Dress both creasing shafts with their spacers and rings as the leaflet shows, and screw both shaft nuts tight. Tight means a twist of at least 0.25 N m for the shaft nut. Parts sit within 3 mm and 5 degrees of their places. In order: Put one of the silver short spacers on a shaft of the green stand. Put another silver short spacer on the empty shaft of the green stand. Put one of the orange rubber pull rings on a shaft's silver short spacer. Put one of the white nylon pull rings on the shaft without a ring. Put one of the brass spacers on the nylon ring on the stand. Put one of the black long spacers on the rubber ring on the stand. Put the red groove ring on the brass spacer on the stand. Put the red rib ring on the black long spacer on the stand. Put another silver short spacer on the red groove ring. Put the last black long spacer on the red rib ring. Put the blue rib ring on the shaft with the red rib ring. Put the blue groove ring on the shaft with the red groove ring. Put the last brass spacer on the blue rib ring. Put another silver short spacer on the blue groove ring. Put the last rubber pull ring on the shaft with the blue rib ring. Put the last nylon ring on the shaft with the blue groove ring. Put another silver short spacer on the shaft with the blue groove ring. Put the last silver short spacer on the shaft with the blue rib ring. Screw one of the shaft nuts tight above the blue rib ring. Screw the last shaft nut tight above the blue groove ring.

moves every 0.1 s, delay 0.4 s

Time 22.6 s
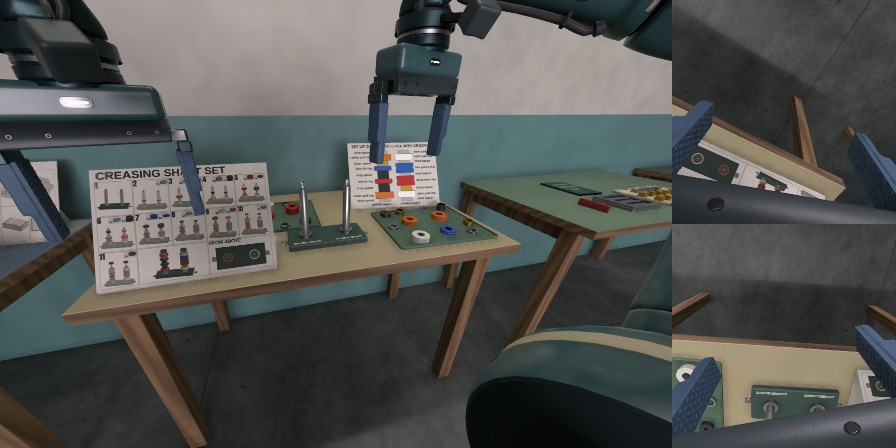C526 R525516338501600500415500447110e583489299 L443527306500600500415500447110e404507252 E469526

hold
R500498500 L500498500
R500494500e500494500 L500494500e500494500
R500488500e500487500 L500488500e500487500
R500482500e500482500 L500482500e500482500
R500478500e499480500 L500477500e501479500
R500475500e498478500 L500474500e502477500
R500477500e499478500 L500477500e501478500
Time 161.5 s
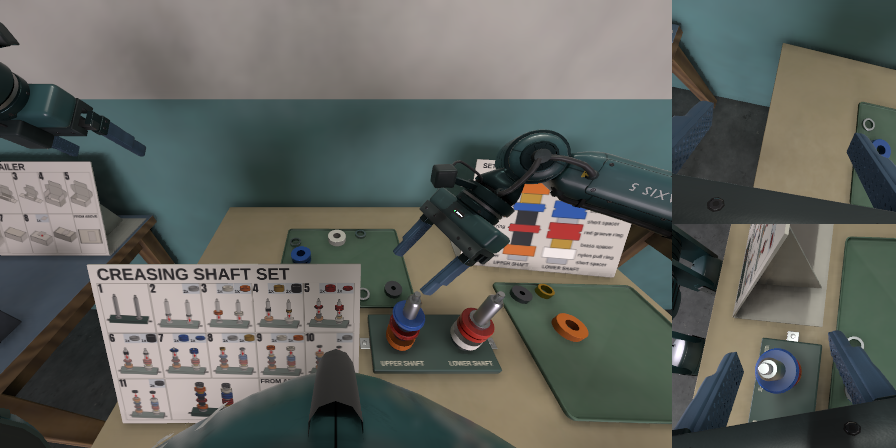C541 R525575310444580480466500594070e617541283 L395543348499579562600500501110e367528250 E500541

R461526533501505500500
R461527533501507500500
R462526533501508500500
R463526533501510499500e462505517
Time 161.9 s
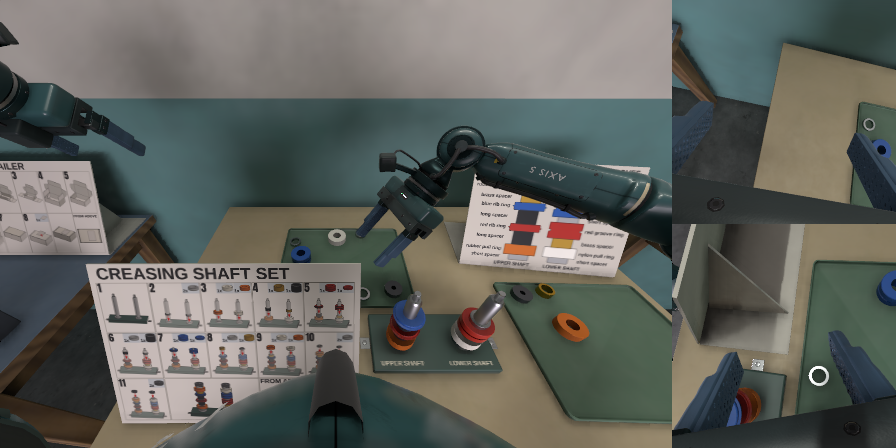C541 R509582326442579479468501595070e602545297 L395543348499579562600500501110e367527250 E500541

R464526534501511499500
R464526536502512498500
R466527535502511498500
R468528533501510499500
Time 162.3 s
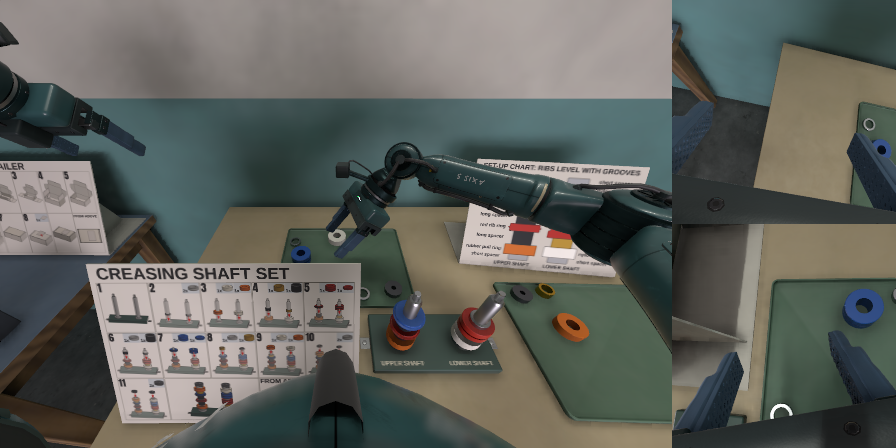C541 R492593340440579485477501597070e585549306 L395543348499579562600500501110e367527250 E500541

R475529526501508499500
R485529517501505499500
R494523510
hold
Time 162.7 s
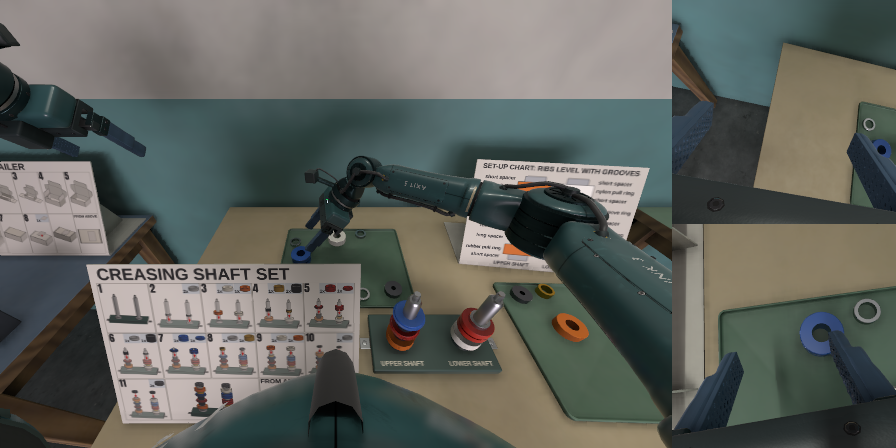C541 R476604354441580495493501600070e565554310 L395543348499579561600500501110e367528250 E500541

hold
R500500500
hold
R499508500
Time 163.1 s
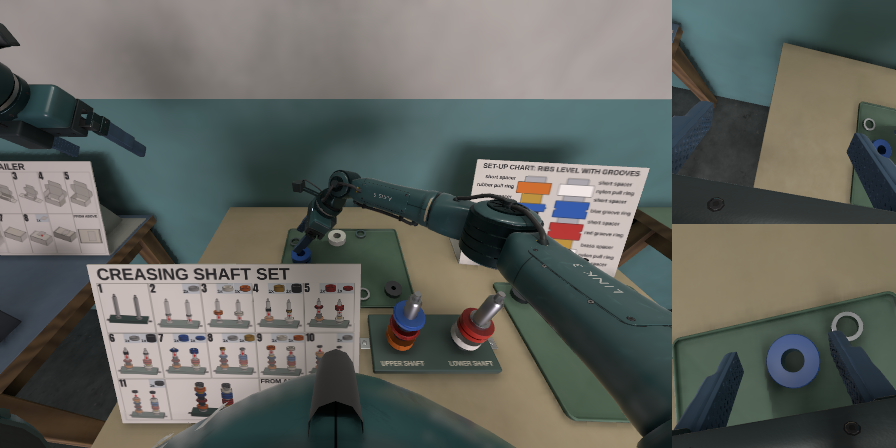C541 R470614361441581498498501600070e556558310 L395543348499579561600500501110e367527250 E500541

R498520500
R497529499
R498530499
R500527500
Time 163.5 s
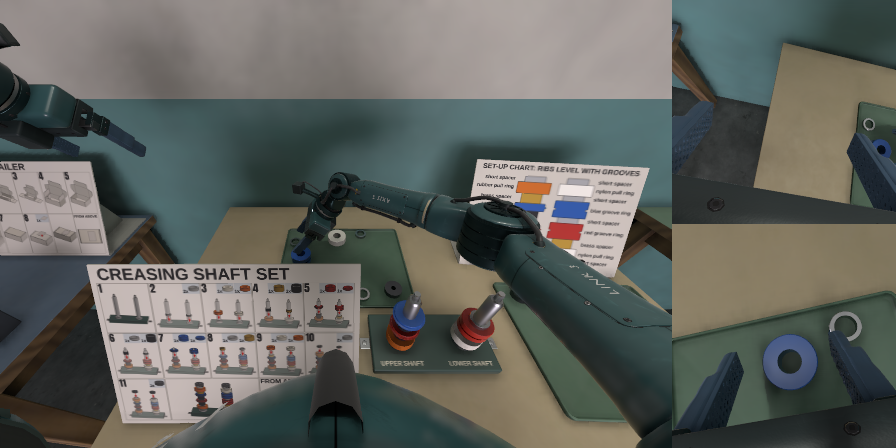C541 R470615361441581499499500600070e556559310 L396543348499579562600500501110e367528250 E500541

R500520500501500500500
R500513500
R500507500
hold
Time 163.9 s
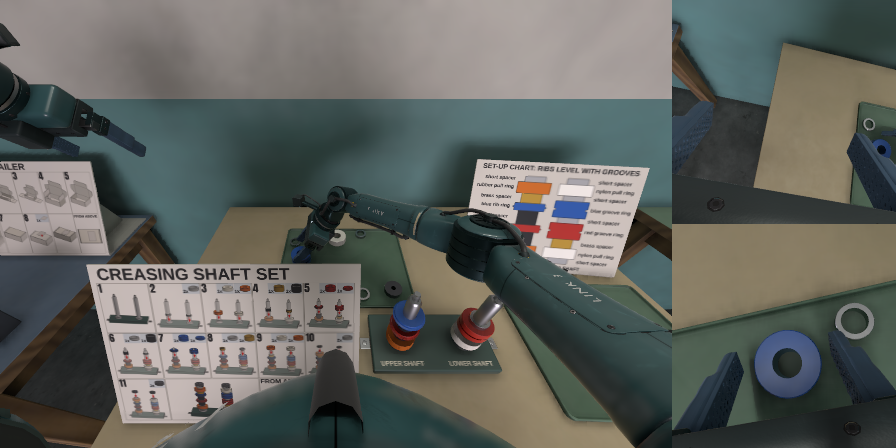C541 R469626360441581499499500600070e551565308 L395543348499579562600500501110e367528250 E500541

hold
R500500500500501500475
hold
hold
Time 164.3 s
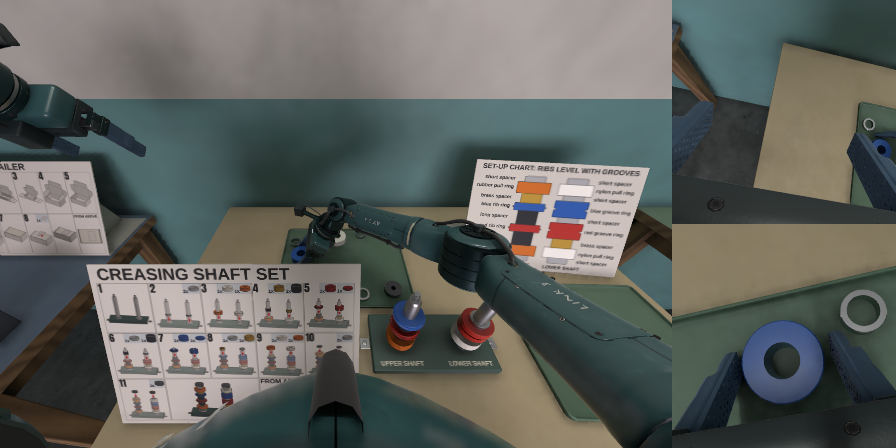C541 R469631360441581499499500600070e550567307 L395543348499579562600500501110e367528250 E500541

hold
hold
hold
R500499500
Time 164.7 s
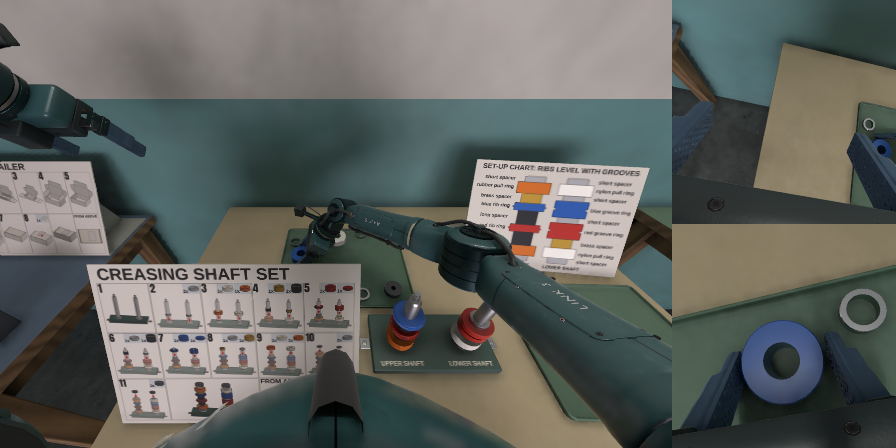C541 R469631360441581500500500600057e551567307 L395543348499579562600500501110e367528250 E500541

R500491500
R500481500
R500473500
R501469500
R501469500
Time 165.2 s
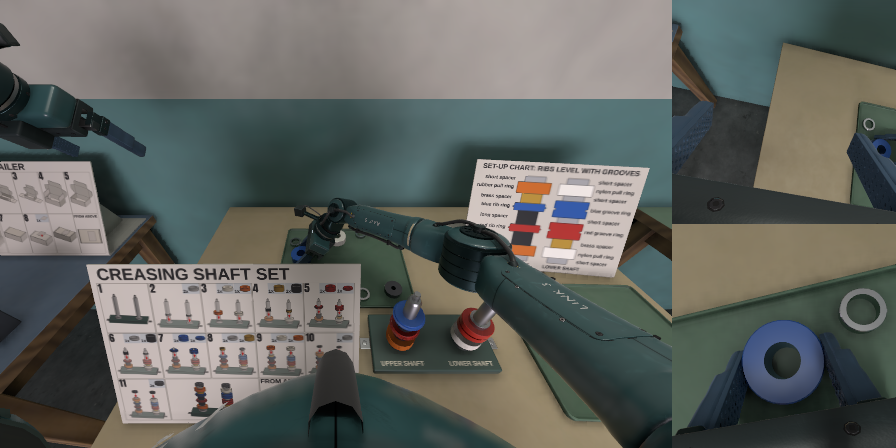C541 R469630360441581500500500600057e551566307 L395543348499579561600500501110e367528250 E500541

R501474500
R500484500
hold
hold
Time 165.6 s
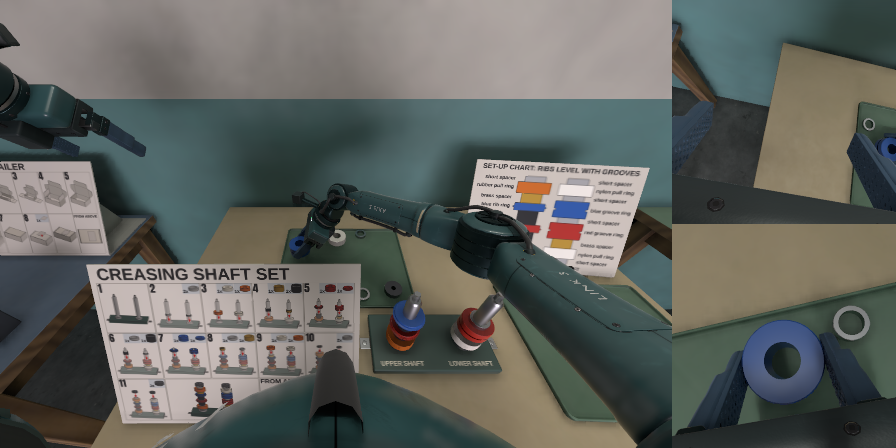C541 R470618360441581500500500600057e556560309 L395543348500579562600500501110e367528250 E500541

hold
R511489495
R523477490500499501500
R534471486500498502500
R539470482499498503500
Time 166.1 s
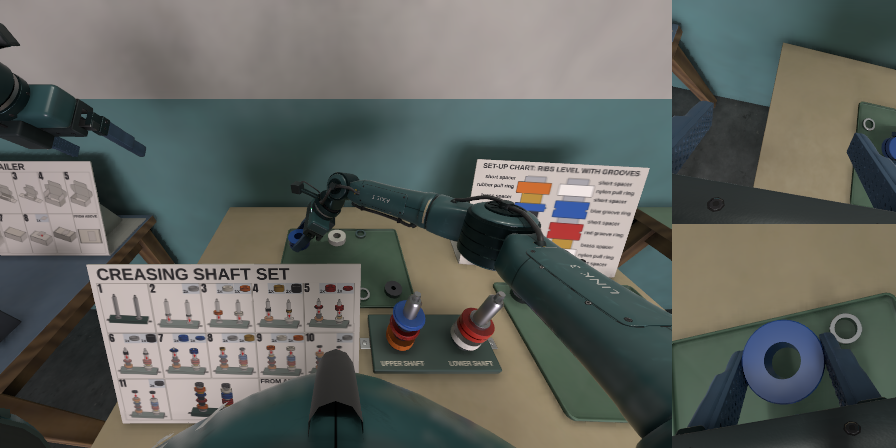C541 R470614360441581500499500600057e557558310 L395543348499579561600500501110e367528250 E500541

R542470480499497503500
R543471478499495503500
R543471476499492504500
R543472474499490504500
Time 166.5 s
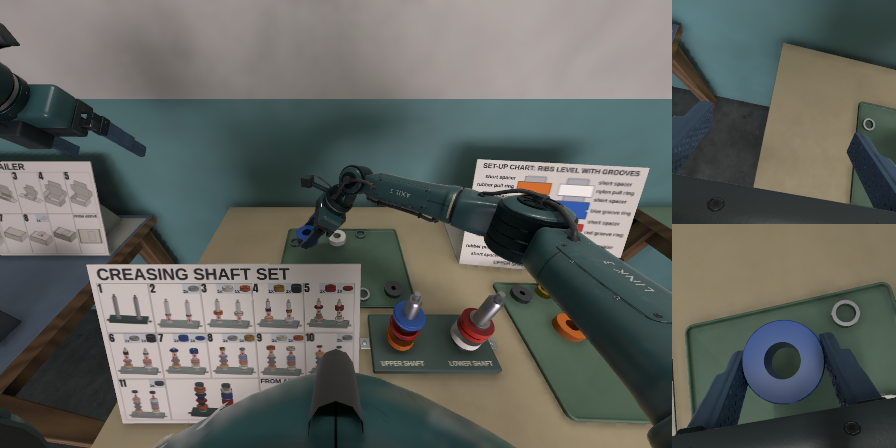C541 R480605356440580499498499600057e575553309 L395543348500579562600500501110e367528250 E500541

R542475472499489503500e537492479
R542476470499489502500e536489477
R543479469499489501500
R543482467500489500500
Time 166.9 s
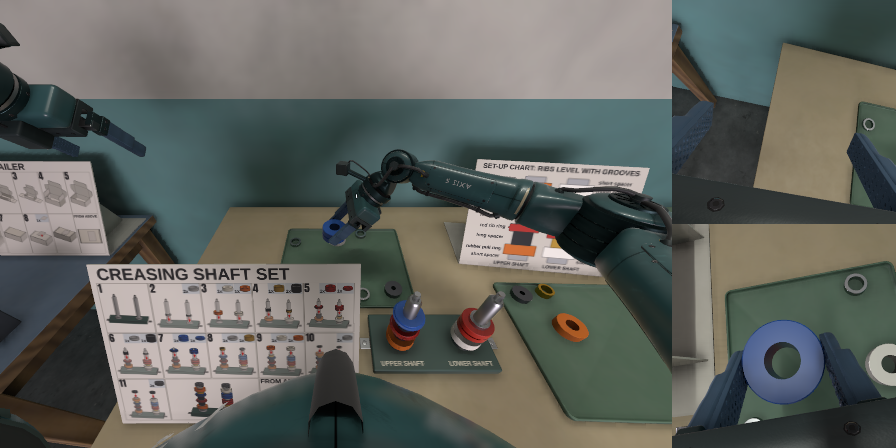C541 R499592347436577494490500599057e595550301 L395543348500579562600500501110e367528250 E500541

R544485466500490499500
R545488466500492498500
R546489467500493498500
R546490467500495497500
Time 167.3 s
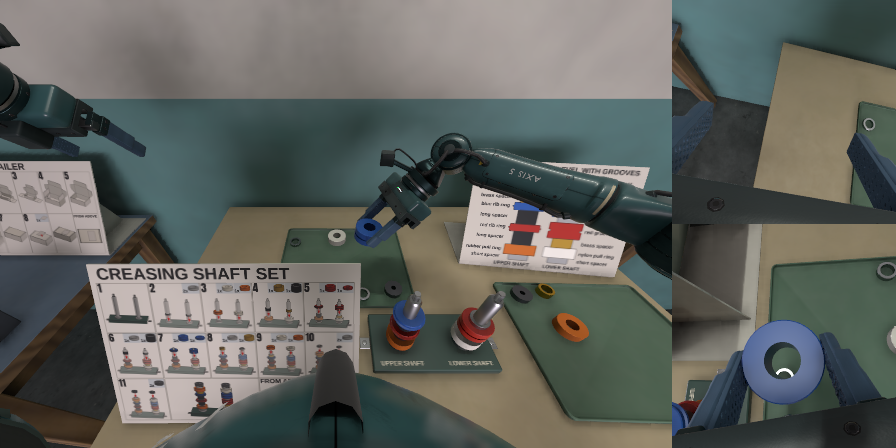C541 R518582334436575483474500597057e610546290 L395543348500579562600500501110e367527250 E500541

R547491468501498497500
R547493469501500497500
R546497470500501497500
R542501472
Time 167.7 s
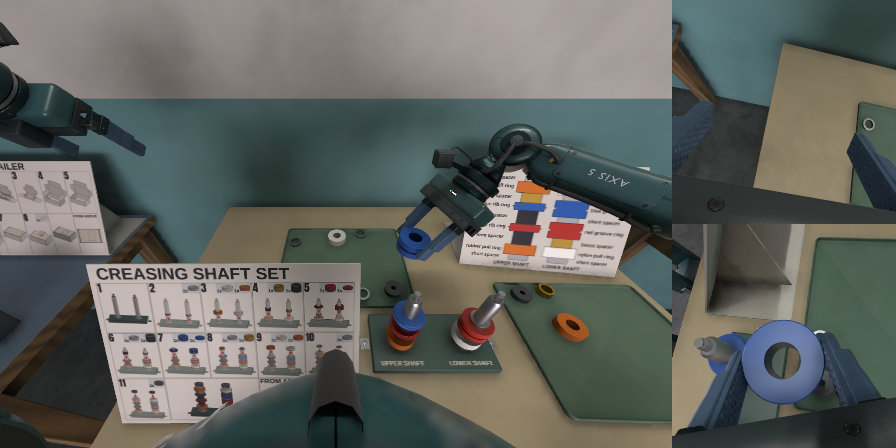C541 R537577320441577478464499593057e622544275 L395543348500579562600500501110e367527250 E500541

R533507478500500499500
R523512485500500499500
R512509492
R504503498
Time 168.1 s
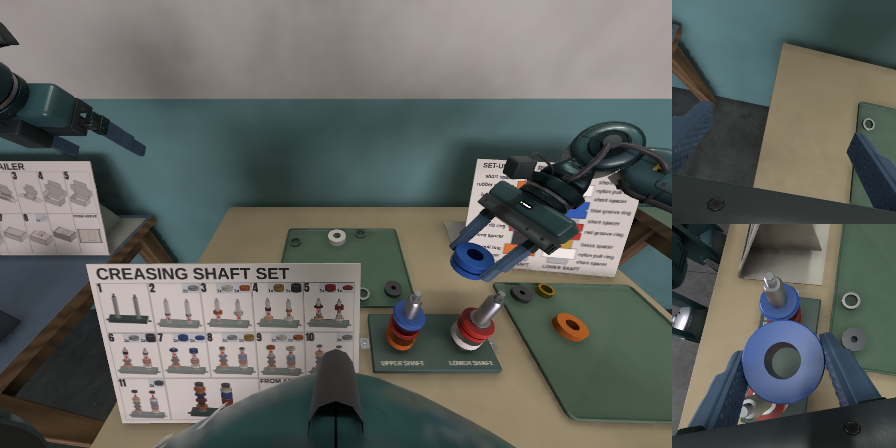C541 R557575307444580479465500594057e631541255 L395543348500579562600500501110e367527250 E500541

hold
hold
R500507499
R499515498
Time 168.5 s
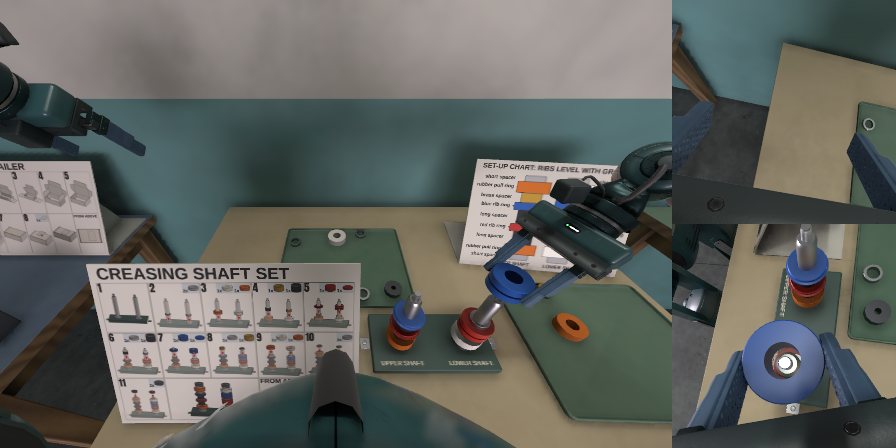C541 R566579302445581479465500594057e633541248 L395543348500579562600500501110e367527250 E500541

R499518498
R499518499500500499500
R500521499
R500524500
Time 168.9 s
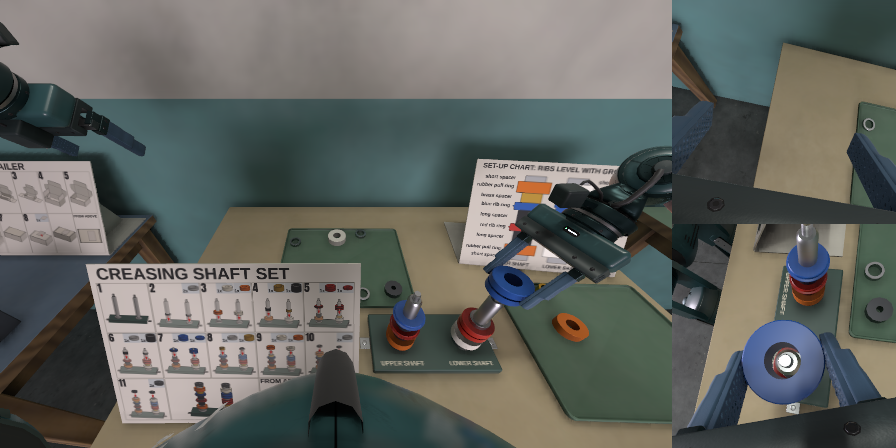C541 R566582301445581479465500594057e633541247 L395543348499579562600500501110e367527250 E500541

R501529500
R501532500
R501526500
R501518500
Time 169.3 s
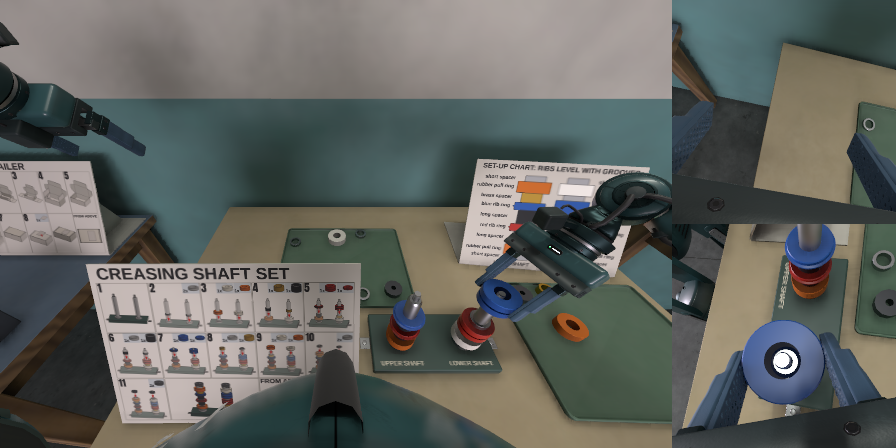C541 R565591301445581479465500593057e633542247 L395543348499579562600500501110e367527250 E500541

R501509500
hold
hold
hold
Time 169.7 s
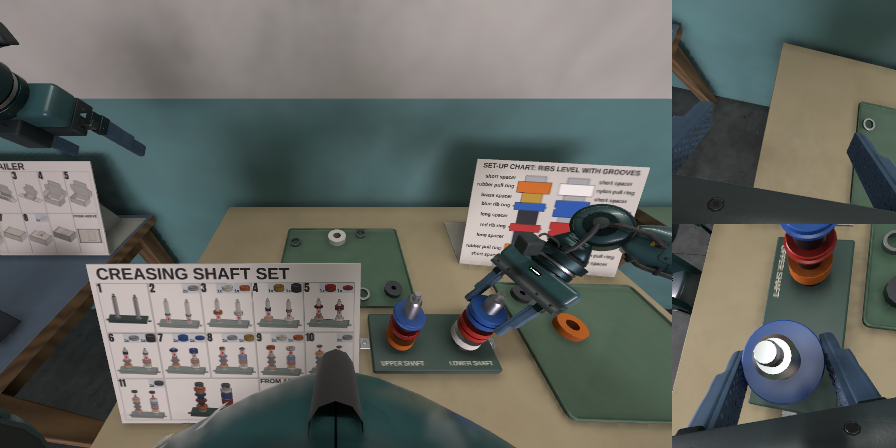C541 R565603301445581479464500593057e633544248 L396543348499579562600500501110e367527250 E500541

R501502500500500500515
R501502500500500500513
hold
hold
R501491500
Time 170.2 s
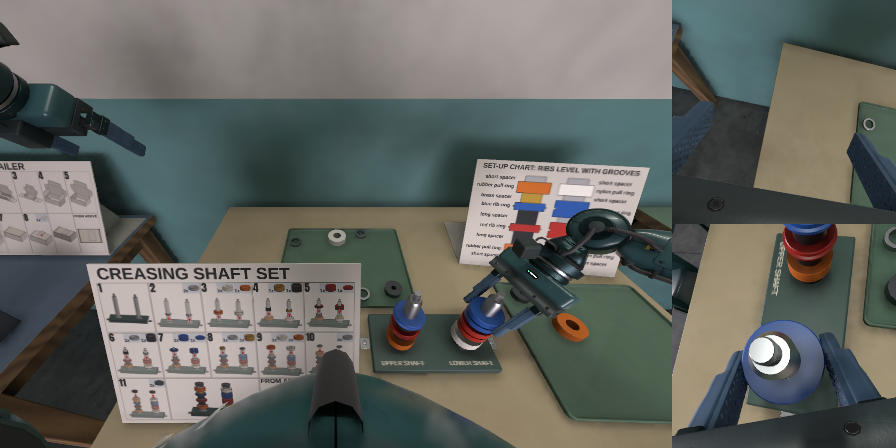C541 R566603301445581479465500593062e633544248 L396543348500579562600500501110e367527250 E500541

R503475501
R503461502
R502451501
R502448502500503500478
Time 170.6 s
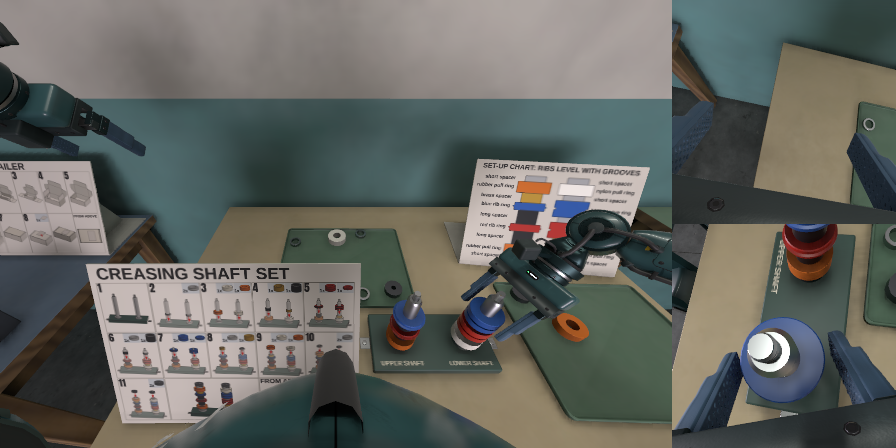C541 R566602301445581479464500593070e633544248 L395543348499579561600500501110e367527250 E500541

R503450506500508500500
R509460511499513500500
R517473518499516500500
R524486523500518500500
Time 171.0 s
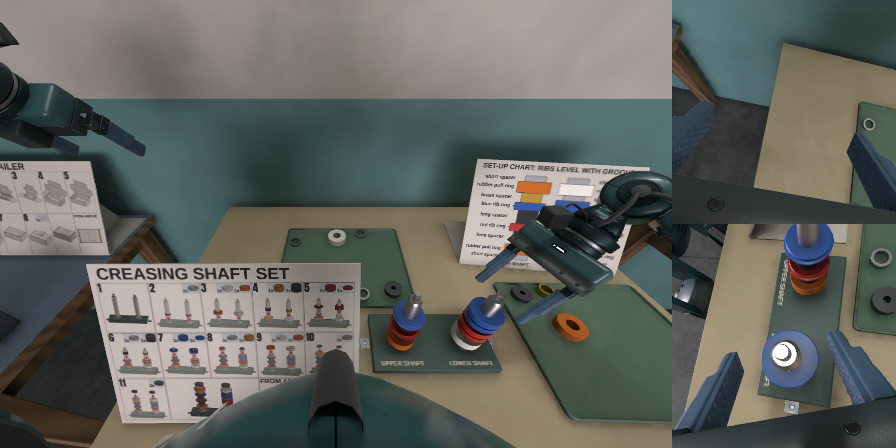C541 R567582302445581481466500594068e633541246 L395543348499579562600500501110e367527250 E500541

R527499524500519500500
R529508523500519499500
R530514522500519499500
R530518521500519499500
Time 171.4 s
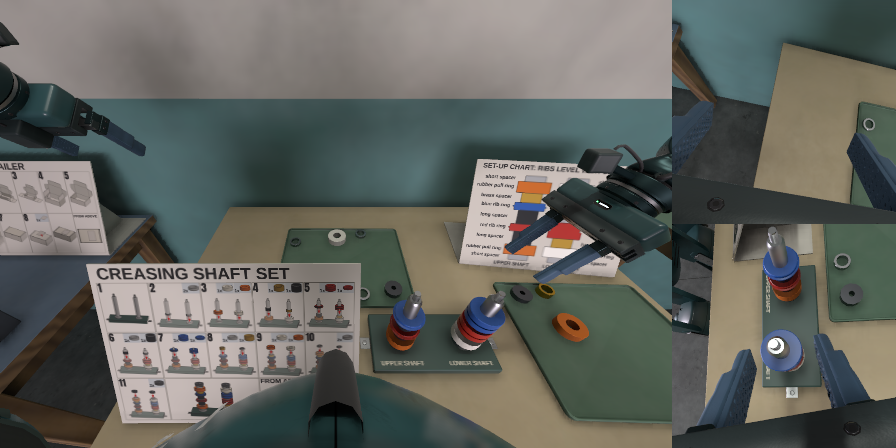C541 R574570309442582493488500599048e633540244 L396543348499579562600500501110e367527250 E500541

R529520520500518499500
R528520519501518499500
R528521518501519499500
R529522517500519499500
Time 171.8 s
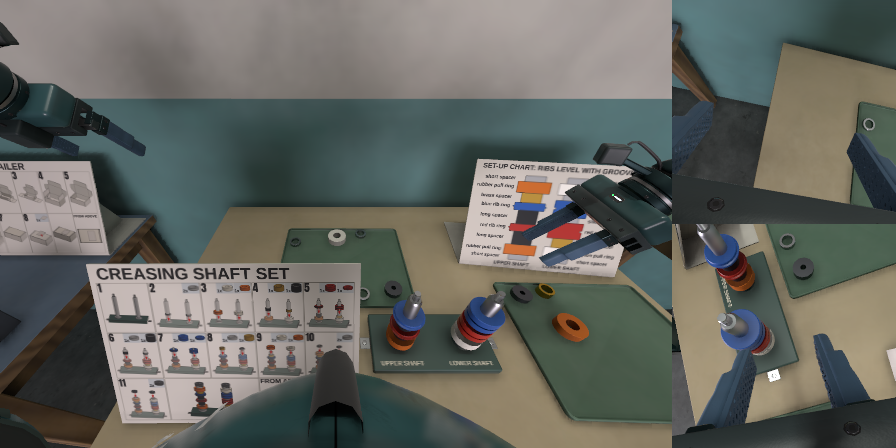C541 R586575319443582509517501599048e634540241 L395543348500579562600500501110e367527250 E500541

R530522517500519500500
R530522516500519500500
R530523515501519500500
R530523514501519500500
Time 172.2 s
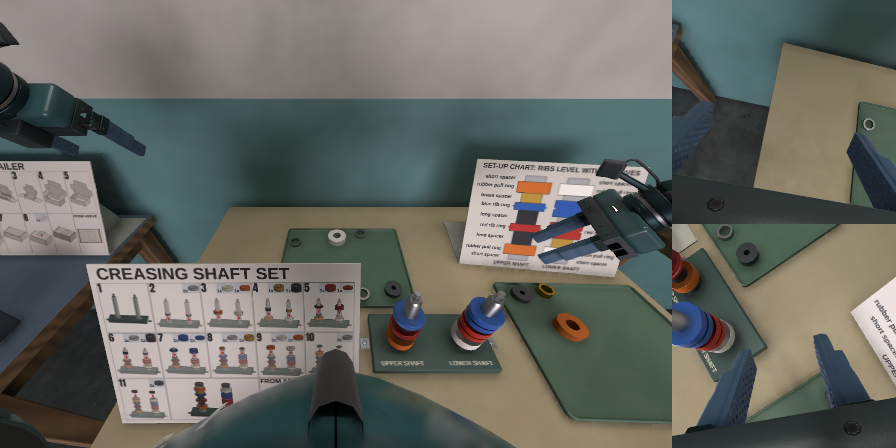C541 R598584327449582524543500590048e634539239 L395543348500579562600500501110e367527250 E500541

R532524513501519500500
R533524511501518500500
R534524507501519500500
R533523502501519500500
